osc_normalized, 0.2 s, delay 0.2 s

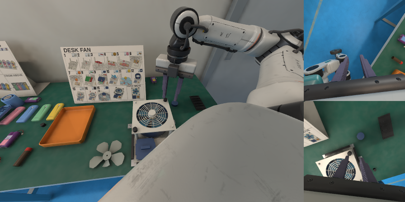R 318 -332 137, 0 0 -100, -90 -43 0, 40. L 316 328 135, 0 0 -100, 100 1 0, 40. Base. Head -42 46. Camera 130 -54 444, 52 -46 -72, -67 -74 0

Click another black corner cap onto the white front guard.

[-0.002, -0.002, 0.002, 0.000, 0.000, 0.000, 0.38, 0.000, 0.000, 0.000, 0.000, 0.000, 0.000, 0.38, 0.000, 0.000, -0.066, 0.000, 0.000]
